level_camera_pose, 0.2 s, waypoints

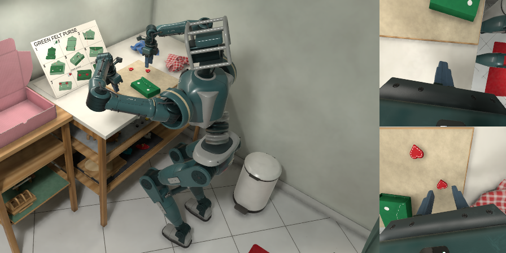R -89 1089 1831, -1 100 1, 35 0 94, 44. L -227 1056 1484, 22 94 25, 74 0 -67, 0. Base. Camera 1154, 9 64 76, 99 -14 0
R478772708499600501535500594044 L443764621522594525574500433000 B500500500

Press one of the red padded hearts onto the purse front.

R478775708499600501539500592044
